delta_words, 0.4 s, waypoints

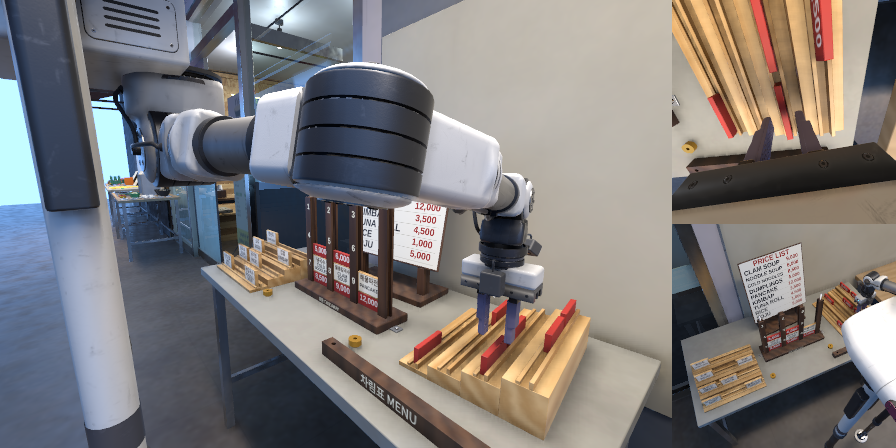R 267 279 493, 1 100 0, 69 0 -72, 31. Base. Camera 391, 0 18 98, 100 1 0

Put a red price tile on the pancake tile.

R down 33 near 1 tipaway 0 B500500500
